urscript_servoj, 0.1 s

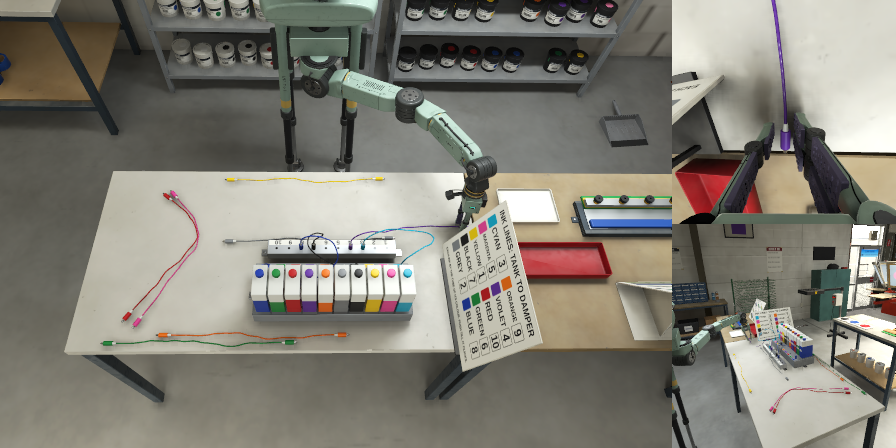R joints -64 98 87 40 -98 -87 -57, 775 481 27, 21 -1 -98, -96 16 -21, 24. Torso joints 610. Base. Camera 1596 -20 1434, -51 4 -86, 3 100 3
servoj([-1.1199, 1.7018, 1.5166, 0.6921, -1.7106, -1.5185, -0.9902])
rq_move(204)
set_torso([0.610])
set_base([0.000, 0.000, 0.0000])

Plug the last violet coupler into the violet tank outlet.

servoj([-1.1232, 1.6932, 1.5159, 0.6987, -1.7060, -1.5112, -0.9926])
